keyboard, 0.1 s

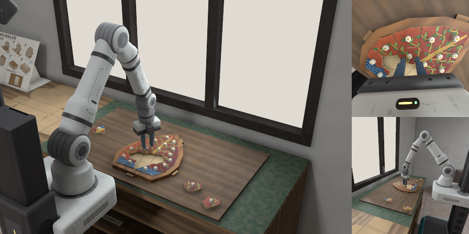R -124 1044 1609, 0 100 0, 88 0 47, 26. Base. Camera 1849, 0 49 87, 100 0 0

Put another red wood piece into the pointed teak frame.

> d13 r5 s16 e2
